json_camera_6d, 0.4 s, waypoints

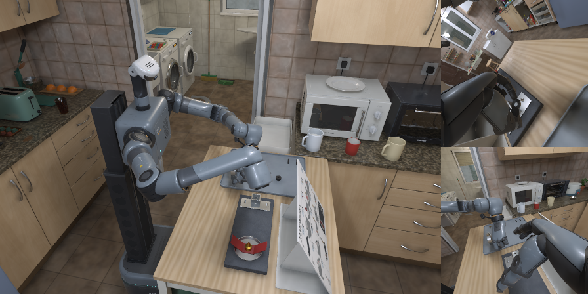R 98 102 1102, -43 36 83, 75 -37 55, 96, tips 17 -13 122, 29 106 123, 6 107 125, -18 107 121. L 116 153 1351, 18 85 49, 48 -52 71, 8, tips 17 -28 108, 25 -61 109, 6 -45 65, -13 -42 58. Base. Camera 1005, 0 -83 -56
{"right": {"position": [0.098, 0.102, 1.102], "rotation": [-0.507, -0.855, 0.110, 0.748, -0.372, 0.550], "gripper": 0.096, "thumb": [0.017, -0.013, 0.122], "index": [0.029, 0.106, 0.123], "middle": [0.006, 0.107, 0.125], "ring": [-0.018, 0.107, 0.121]}, "left": {"position": [0.116, 0.153, 1.351], "rotation": [-0.861, -0.106, 0.497, 0.475, -0.516, 0.713], "gripper": 0.008, "thumb": [0.017, -0.028, 0.108], "index": [0.025, -0.061, 0.109], "middle": [0.006, -0.045, 0.065], "ring": [-0.013, -0.042, 0.058]}, "base": [0.000, 0.000, 0.000]}

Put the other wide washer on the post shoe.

{"right": {"position": [0.098, 0.102, 1.103], "rotation": [-0.507, -0.855, 0.110, 0.748, -0.372, 0.550], "gripper": 0.096, "thumb": [0.017, -0.013, 0.122], "index": [0.029, 0.106, 0.124], "middle": [0.006, 0.107, 0.125], "ring": [-0.018, 0.107, 0.121]}, "left": {"position": [0.117, 0.218, 1.331], "rotation": [-0.724, -0.187, 0.664, 0.660, -0.467, 0.588], "gripper": 0.000, "thumb": [0.018, -0.032, 0.106], "index": [0.025, -0.056, 0.106], "middle": [0.006, -0.045, 0.066], "ring": [-0.013, -0.041, 0.059]}, "base": [0.000, 0.000, 0.000]}
